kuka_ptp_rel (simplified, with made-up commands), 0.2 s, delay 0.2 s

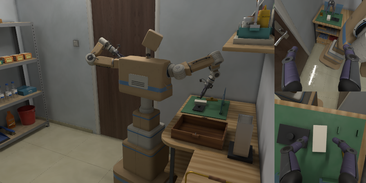R joints -54 133 30 95 -42 42 120, 377 -341 872, -13 39 -91, 95 31 0, 70, tips 0 -44 146, 0 43 147. L joints 89 123 -33 126 -77 75 166, 167 366 1156, 36 -72 -60, -86 -50 7, 126, tips 0 75 146, 0 -74 147. Torso joints 440. Base. Camera -1440 -989 1554, 75 57 -33, 60 -80 -1

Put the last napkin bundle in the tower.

R: PTP_REL {A1 -2.82, A2 0.21, A3 0.12, A4 -1.00, A5 1.74, A6 -1.15, A7 -0.28}
R: GRIP(70.2)
